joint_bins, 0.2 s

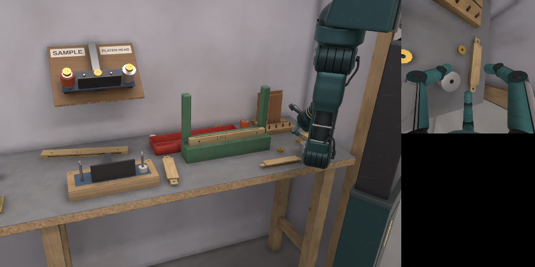R joints 72 2 120 33 -98 60, 261 -387 104, 19 -67 -72, -73 -58 35, 71, tips 0 -44 152, 38 22 152, -38 22 152. Torso joints 751. Base. Camera -251 1032 745, 56 -71 -42, -78 -63 2

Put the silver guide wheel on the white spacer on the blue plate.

129 128 125 128 131 128 124 128 128 128 128 128 128 128 128 128 128 128 128 128
